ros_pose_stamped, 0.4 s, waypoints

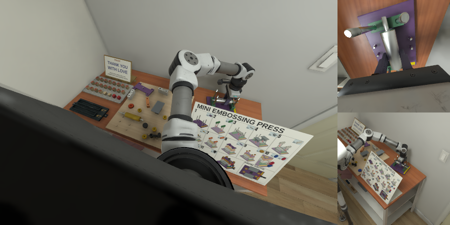R 821 -137 62, 0 1 -100, 97 25 0, 32. Base. Head 22 56. Camera 236 26 641, 52 21 -83, 37 -93 0
pose: {position: {x: 0.8211, y: -0.1370, z: 0.0623}, orientation: {x: -0.613, y: -0.790, z: -0.003, w: 0.004}}
gripper: {position: 0.0322}
base: {forward: 0.0000, left: 0.0000, turn_left: 0.000}
head: {pan: 0.383, tilt: 0.978}

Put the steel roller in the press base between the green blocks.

pose: {position: {x: 0.8215, y: -0.1370, z: 0.0530}, orientation: {x: -0.613, y: -0.790, z: -0.003, w: 0.003}}
gripper: {position: 0.0189}
base: {forward: 0.0001, left: -0.0001, turn_left: 0.000}
